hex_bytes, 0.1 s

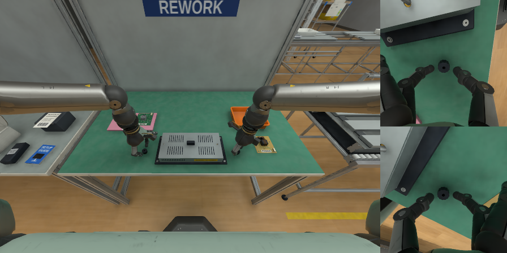R 240 547 334, 0 100 -1, 73 0 68, 37, tips 0 -28 145, 23 103 129, 0 26 147, -23 99 132. L -233 546 337, 2 100 0, -27 0 -96, 37, tips 0 28 145, 23 -103 129, 0 -26 147, -23 -103 129. Base. Head 0 48. Camera 579, 0 75 67, 100 0 0

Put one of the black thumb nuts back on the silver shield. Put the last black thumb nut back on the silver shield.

803802824800800800B648008197FD8008008008007E47FF8008008007FE80082B800800800B7A8007EC80180080080080081B7FA800800800800800800800800
